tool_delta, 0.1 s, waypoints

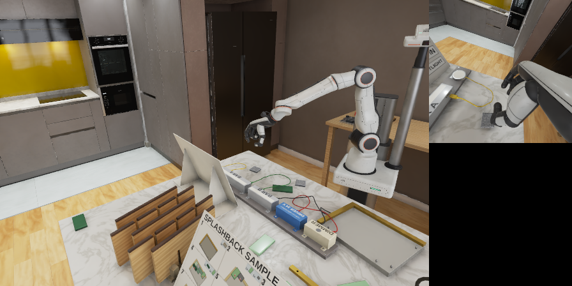R 195 638 1430, -29 95 -16, -50 -1 87, 30, tips 23 31 156, 23 102 158, 9 62 105, -14 57 94, -31 56 84. Base. Camera 795, -2 40 92, 100 4 0

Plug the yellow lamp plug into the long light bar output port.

done
